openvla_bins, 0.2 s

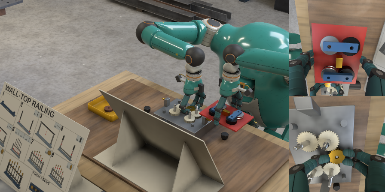R 183 57 1869, 0 85 52, 66 -39 64, 26, tips 0 -24 129, 12 21 130, -12 19 131. L 293 64 1712, -1 86 51, -65 38 -65, 111, tips 0 66 146, 12 -62 148, -12 -63 147. Base. Camera 1082, 1 -85 -52

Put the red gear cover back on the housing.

128 129 129 128 128 128 24 128 128 128 128 128 128 128 128 128 128 128 128 128 128 128 195 128 128 128 128 128 128 128 128 128 128 128 128
